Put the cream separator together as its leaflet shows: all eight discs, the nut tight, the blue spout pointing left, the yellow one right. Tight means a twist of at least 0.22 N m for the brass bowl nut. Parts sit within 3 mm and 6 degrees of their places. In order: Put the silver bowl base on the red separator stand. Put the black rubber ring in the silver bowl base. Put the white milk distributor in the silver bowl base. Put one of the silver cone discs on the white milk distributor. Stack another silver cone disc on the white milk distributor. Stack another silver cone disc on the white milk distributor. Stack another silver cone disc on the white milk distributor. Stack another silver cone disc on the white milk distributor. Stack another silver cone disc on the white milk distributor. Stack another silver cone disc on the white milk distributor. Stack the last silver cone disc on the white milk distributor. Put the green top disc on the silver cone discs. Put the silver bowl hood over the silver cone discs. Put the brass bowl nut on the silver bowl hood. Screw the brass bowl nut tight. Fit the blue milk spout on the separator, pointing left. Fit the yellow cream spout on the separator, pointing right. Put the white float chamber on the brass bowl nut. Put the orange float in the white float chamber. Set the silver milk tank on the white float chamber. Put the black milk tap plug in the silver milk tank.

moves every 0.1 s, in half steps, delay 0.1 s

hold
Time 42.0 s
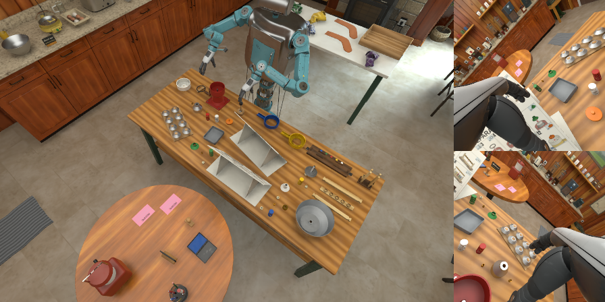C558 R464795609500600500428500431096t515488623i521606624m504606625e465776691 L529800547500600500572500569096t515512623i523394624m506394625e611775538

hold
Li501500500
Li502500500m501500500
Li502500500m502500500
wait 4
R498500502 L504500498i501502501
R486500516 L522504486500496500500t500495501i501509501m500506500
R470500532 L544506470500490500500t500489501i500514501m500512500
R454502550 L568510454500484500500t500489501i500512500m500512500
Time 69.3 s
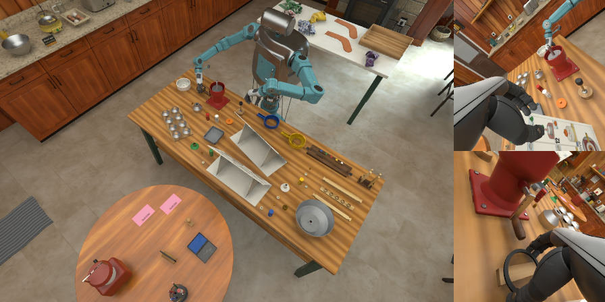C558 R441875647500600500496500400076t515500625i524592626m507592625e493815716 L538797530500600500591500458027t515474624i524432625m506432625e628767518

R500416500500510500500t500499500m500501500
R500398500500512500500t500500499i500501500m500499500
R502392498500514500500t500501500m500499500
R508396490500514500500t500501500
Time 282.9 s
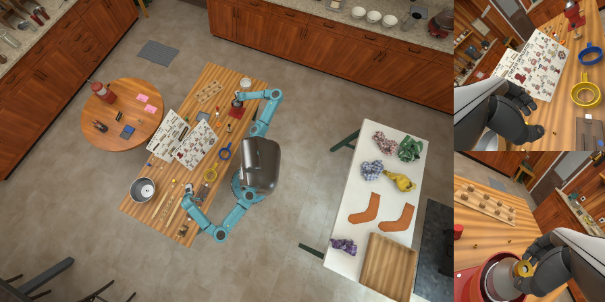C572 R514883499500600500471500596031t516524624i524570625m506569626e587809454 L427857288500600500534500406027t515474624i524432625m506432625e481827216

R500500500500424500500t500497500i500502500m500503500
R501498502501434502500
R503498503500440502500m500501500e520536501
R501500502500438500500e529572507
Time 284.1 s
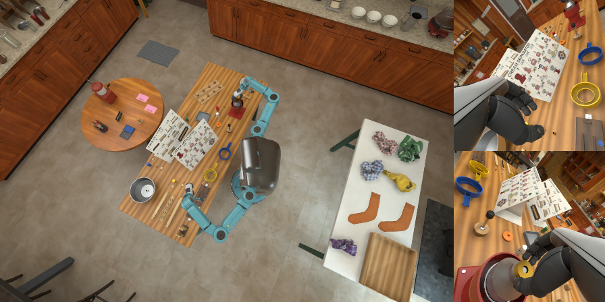C572 R515883499500600500412500452031t515524624i524570625m507570625e581829462 L427857288500600500534500406027t515474624i524432625m506432625e481827216

R500502500500502498500i500497500m500501500
R502502500500556498500t500507498i499498499m500498499
R504502501500592498500t500515496i499496498m499495498
R502500500500604500500t502520495i499493498m499492497
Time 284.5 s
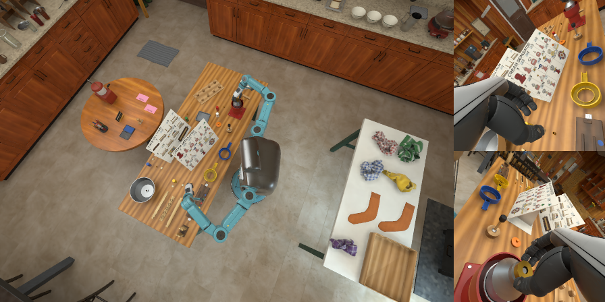C572 R514883499500600500414500448029t515524624i524567625m507569625e580829463 L426857288500600500534500406027t515474624i524432625m506432625e481827216

R500500500500602500500t502517495i499492498
R500500500502594500500i499491498m500491497
R502500500502588500500t502516496e522432470
R502498500501576502500
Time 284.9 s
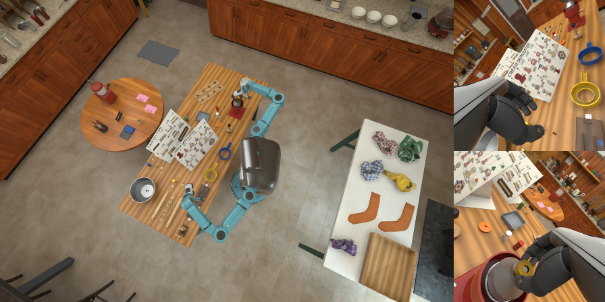C572 R515883499501600500402501518026t515527624i524567625m506568625e593820454 L427857287500600500534500406027t515474624i524432625m506432625e481827216

R500498500501566502500i498491498
R498500500500562500500e479444493
R499500498498564500500
R500500500500570502500e490498506
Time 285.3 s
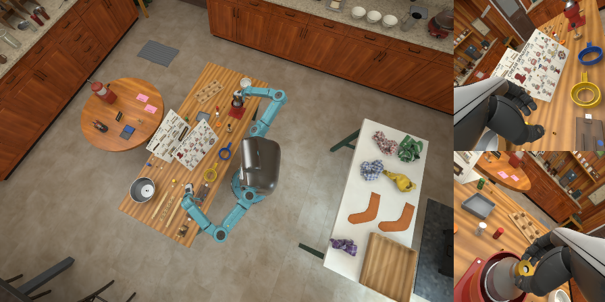C572 R515883499501600500423501563026t515527624i524567625m506568625e591806451 L426857287500600500534500406027t515474624i524432625m506432625e481827216

R502500500501576502500
R500500502502586500500
R500500502500596500500
R500500500500580500500
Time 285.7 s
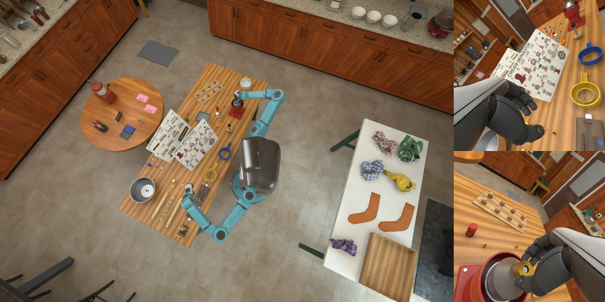C572 R514883499500600500467500594026t515527624i524567625m506568625e587807454 L427857287500600500534500406027t515474624i524432625m506432625e481827216

R502498500500542500500
hold
hold
hold
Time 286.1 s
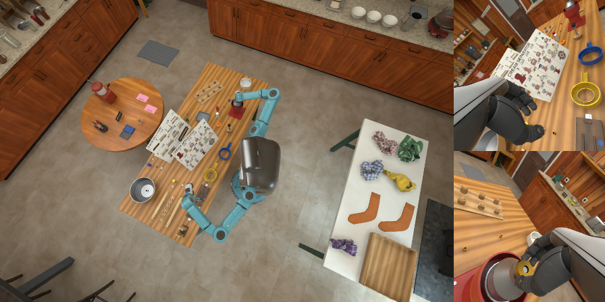C572 R514883499500600500503500600026t515526624i524567625m506568625e582811458 L426857288500600500534500406027t515474624i524432625m506432625e481828216

R500500500500502500500t502513497i499493498m500494498
R500500500500496500500t501504499i500498499m500498499
R500500500500460500500t500499500i500501500m500501500
R500500500500420500500t500499500i500502500
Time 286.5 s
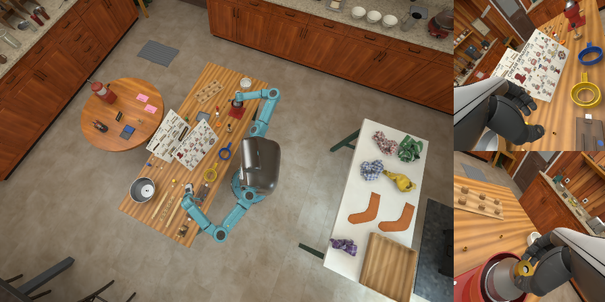C572 R514883499500600500499500600027t516526624i524567625m506568625e582811458 L426857288500600500534500406027t515474624i524432625m506432625e481827216

R502500499500408500500t499499500i500502500m500502500
R502500499500414500500t499498500i500502500m500503500
R500500498500422500500t499496500i500503500m500504500
R500498500500430502500t500497500i500503500m500502500
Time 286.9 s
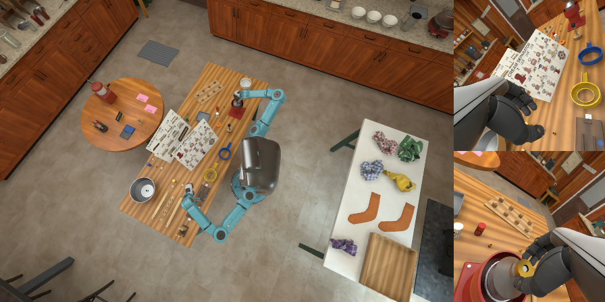C572 R515883499501600500441501581032t515523624i524570625m506571625e589805452 L427857288500600500534500406027t515474624i524432625m506432625e481828216

R501498504500440502500e516524500
R499498504500442500500t500499500e531566508
R498502500500436500500i499501500
R500502500500426500500m500501500
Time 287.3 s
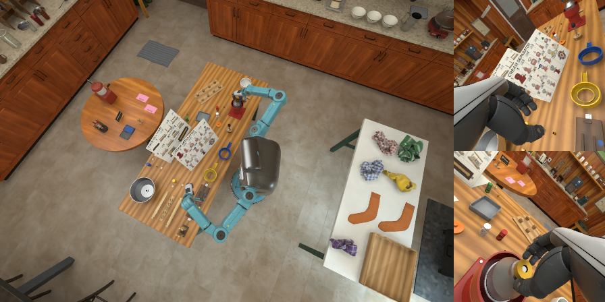C572 R515883499501600500412500547037t515521624i524573625m506573625e592809451 L427857288500600500534500406027t515474624i524432625m506432625e481827216

R499500498500420500500
R499500498500408500500
R500500500500398500500t500502500i500498500m500499500
R500500502500394500500t500505500i500492500m500493500
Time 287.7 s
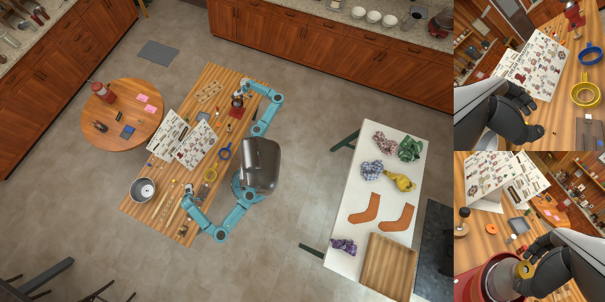C572 R515883499500600500401500487038t515521624i523574625m506573625e591824456 L427857287500600500534500406027t515474624i524432625m506432625e481827216

R498500500500398498500i500490500m500490500
R498502500500432498500t500505500i500495500m500496500
R500502500500480498500t500501500i500499500m500501500
R504502501500536498500t500508498i500498499m500500499
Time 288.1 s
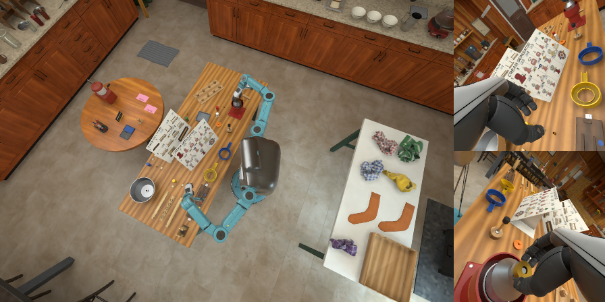C572 R514883499499600500424499435028t515523625i524567626m506567625e576830464 L426857288501600500534500406027t515474624i524432625m506432625e481827216

R504502501500580498500t501514496i499494498m500495498
R502502499500602498500t502519495i499491497m500491497
R500500498500606500500t502517495i499490497
R500500500502598500500
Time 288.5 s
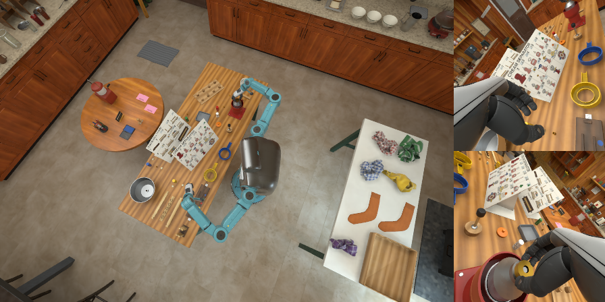C572 R515883499501600500401501485026t515526624i524567625m506567625e587827459 L427857287500600500534500406027t515474624i524432625m506432625e481827216

R501500502502590500500t503517496i498491498e529438468
R502500500502580500500
R500500500501570502500
R500500500500562502500
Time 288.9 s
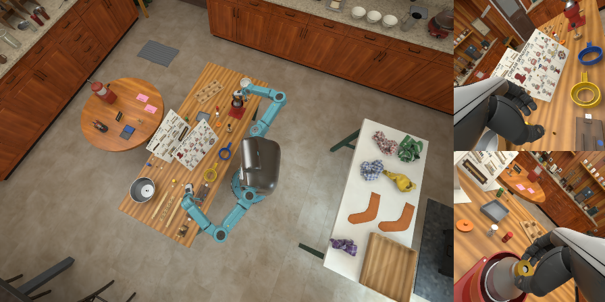C572 R515883499501600500411501546026t515526624i524567625m506567625e593814452 L426857287500600500534500406027t515474624i524432625m506432625e481828216

R500500498500558500500e481456495
R500502498500564500500
R500500500500574500500
R500500500500580500500
